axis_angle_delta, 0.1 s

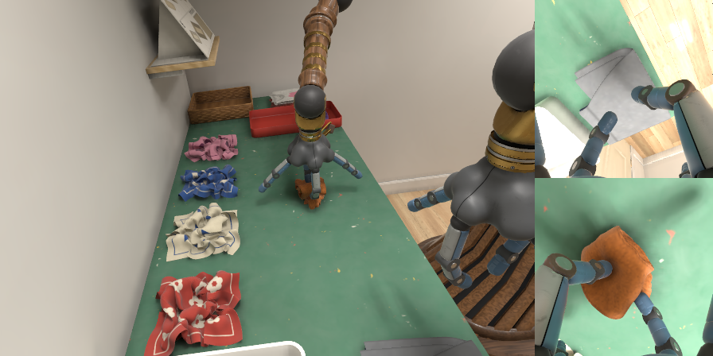R 654 6 50, 0 -15 -99, -4 99 -15, 50, tips 0 -35 179, 145 0 159, 0 35 179, -146 0 157. L 502 555 238, 0 0 -100, -97 -24 0, 35, tips 0 27 179, 146 0 157, 0 -27 179, -146 0 158. Base. Camera 788 893 644, -1 -85 -52, -99 7 -10

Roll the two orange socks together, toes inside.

right position: 0.0 0.5 0.1; rotation: 1.00 0.06 -0.06 8.1; gripper: 5.0; thumb: 0.0 0.0 0.0; index: 0.1 0.0 -0.1; middle: 0.0 0.0 0.0; ring: 0.1 0.0 0.0
left position: 0.0 0.0 0.0; gripper: 3.5; thumb: 0.0 0.0 0.0; index: 0.0 0.0 0.0; middle: 0.0 0.0 0.0; ring: 0.0 0.0 0.0
base: 0.0 0.0 0.0
